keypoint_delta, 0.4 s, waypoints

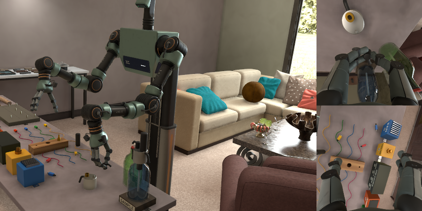R -541 457 1491, 14 92 -37, -45 -28 -85, 126, tips 0 -75 146, 12 74 147, -12 74 147. L -192 602 1219, 25 97 0, 55 -14 82, 6, tips 0 10 144, 12 -10 146, -12 -15 146. Base. Camera 720, 2 26 97, 100 -7 0

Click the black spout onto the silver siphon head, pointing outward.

R496500506501501499501500499 L497498505497500495503498504t500475486i500520489m500524489 B501505500
